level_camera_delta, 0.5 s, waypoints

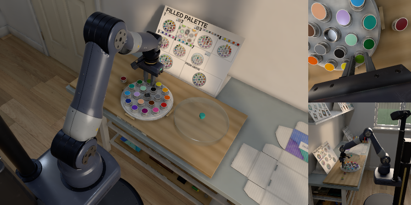R 25 810 818, 0 100 0, -81 0 59, 26. Base. Camera 867, 4 76 65, 100 -6 0

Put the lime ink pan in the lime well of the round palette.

R500501501500500500515 B500500500
